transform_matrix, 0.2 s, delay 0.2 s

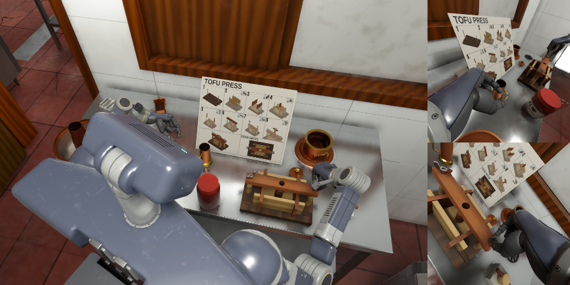R 578 -257 175, 0 0 -100, 72 70 0, 5, tips 15 32 124, 15 61 125, 7 44 74, -10 40 66, -21 39 59. L 469 311 202, -23 -73 -65, -96 29 0, 5, tips 15 -32 125, 16 -61 125, 6 -44 74, -10 -40 66, -22 -39 60. Base. Camera -107 -258 1179, 51 34 -79, 53 -85 -2
right matrix: -0.698 0.716 -0.002 0.578 0.716 0.698 -0.001 -0.257 0.001 -0.002 -1.000 0.175; gripper: 0.005; thumb: 0.015 0.032 0.124; index: 0.015 0.061 0.125; middle: 0.007 0.044 0.074; ring: -0.010 0.040 0.066; little: -0.021 0.039 0.059
left matrix: -0.188 -0.956 -0.227 0.469 -0.620 0.295 -0.727 0.311 0.762 0.004 -0.648 0.202; gripper: 0.005; thumb: 0.015 -0.032 0.125; index: 0.016 -0.061 0.125; middle: 0.006 -0.044 0.074; ring: -0.010 -0.040 0.066; little: -0.022 -0.039 0.060
base: 0.000 0.000 0.000

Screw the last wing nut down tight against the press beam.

right matrix: -0.981 0.192 -0.004 0.578 0.192 0.981 0.001 -0.257 0.004 0.000 -1.000 0.175; ring: -0.010 0.040 0.065
left matrix: -0.189 -0.955 -0.227 0.469 -0.619 0.295 -0.728 0.311 0.763 0.003 -0.647 0.202; index: 0.015 -0.061 0.125; little: -0.021 -0.039 0.060
